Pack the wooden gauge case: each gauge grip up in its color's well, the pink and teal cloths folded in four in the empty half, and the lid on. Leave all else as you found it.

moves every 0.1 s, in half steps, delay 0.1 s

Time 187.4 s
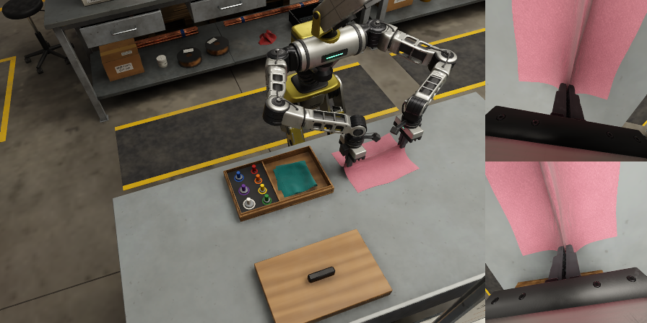C551 R582793478500600499535498406003e512726488 L639793499500600499466501594002e680739558

R502452492 L504452490498500500500
R504454486496500500500 L506454486496500498500
R507454482494500498500 L507454482494500498500
R509454478490500498500 L509456478492500496500
R509458474488502496500 L509458476490500496500
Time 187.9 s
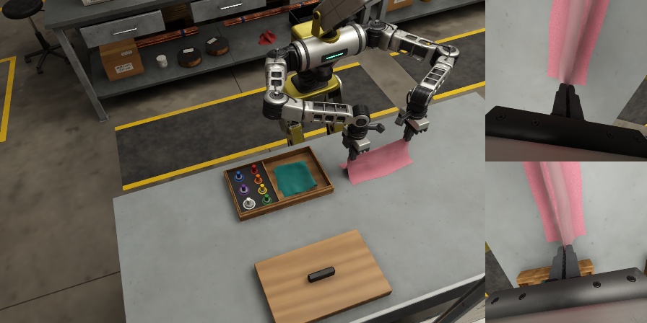C551 R584780475502600495535494406003e511720489 L640780495502600495466506594002e680733557

R509464474490500496500 L511462474488500496500
R509470474490500498500 L509470476490500496500
R507476478492500498500 L509476480492500496500
R506482484494500498500 L507482482494500498500
R504488488494500498500 L504488488496500500500
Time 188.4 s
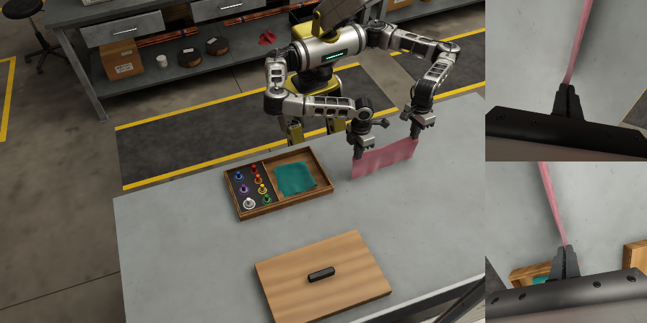C551 R586771468505599486534485407003e512716490 L642771489505599486466515593002e679729556

R502494492 L504494494496500498500
hold
L500500498
R500500500
L500500500
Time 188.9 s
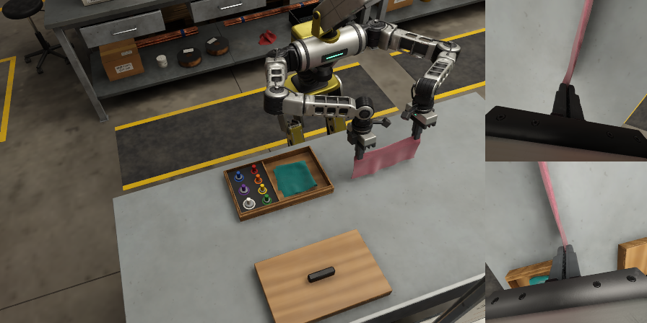C551 R586770467506599484534483407003e512715490 L643770488506598484466517593002e679728556

hold
hold
hold
hold
hold
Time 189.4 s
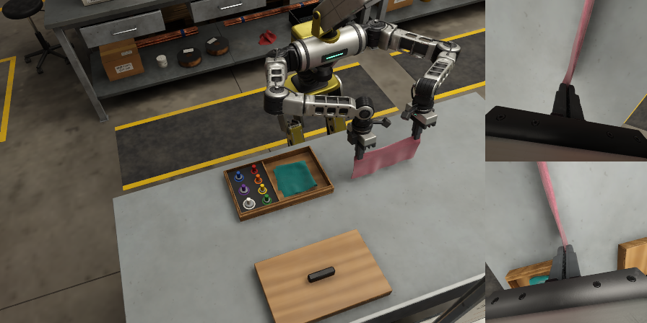C551 R586770467506599484534483407003e512715490 L643770488506599484466517593002e679728556

hold
hold
hold
hold
hold
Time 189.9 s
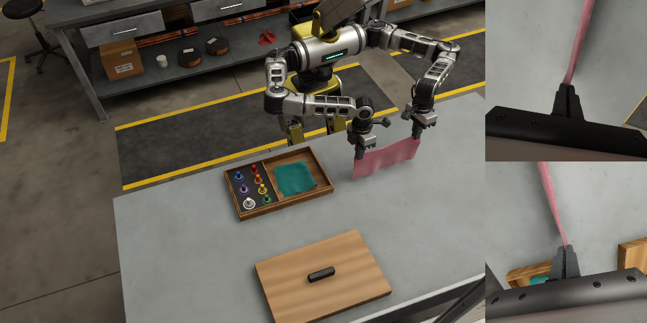C551 R586770467506599484534483407003e512715490 L643770488506599484466517593002e679728556

hold
R498502502 L500504504
R498506506498500500500 L498510510
R496514514 L493516518498500500500
R493520520496500498500 L491524524496500500500
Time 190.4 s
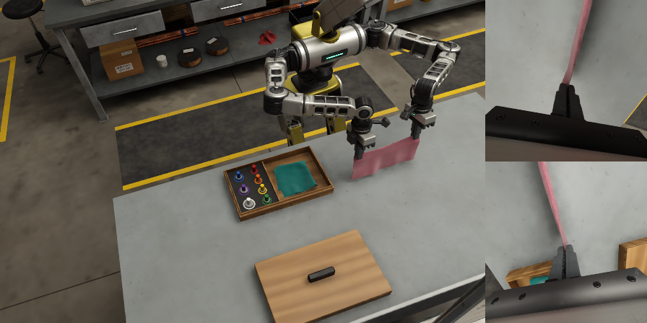C551 R586771468506598483534482408003e512715490 L642771489506598484466517592002e679729556

R489526528496500498500e482500501 L489530530494500498500
R487530534496500498500 L487532534494500498500
R487532536494500498500 L485530536494500498500
R485534540492500498500 L487532538494500498500
R485534542492500498500 L487530538494500498500
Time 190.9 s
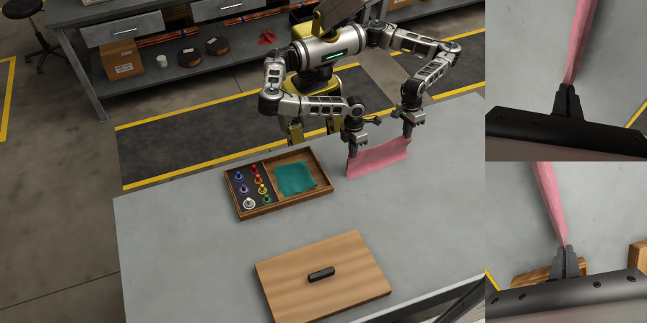C551 R583779476508597479534477409003e507716490 L639779498508597478467523591002e683733562

R485534542494500498500 L485530540494500498500
R485534540494500498500 L487530538494500498500
R485532540494500498500 L487532538496500498500
R485534540494500498500 L487532538496500498500
R485536540494500498500 L487532536494500498500
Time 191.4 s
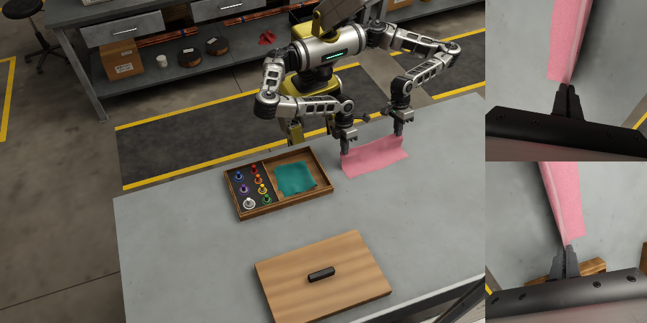C551 R579788488510596472533470410003e504720490 L635788509510596473467529590002e686737567

R487536540494500498500 L487532536494500498500
R487536538494500498500 L487534536494500498500
R487534536494500498500 L487534534494500498500
R487532536494500498500 L487532536494500498500
R487526530e508512498 L487528534
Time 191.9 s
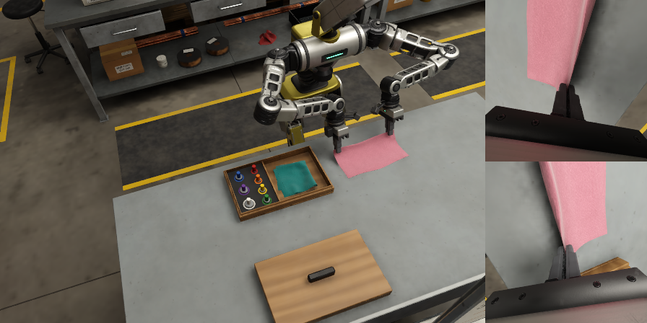C551 R575798498513593467532464412003e504725489 L631797518512594467468535588002e688742571

R489520524498500500500 L489524528496500500500e500510506
R494512516 L493516520
R498508512 L496508512
L498504506
L500502502
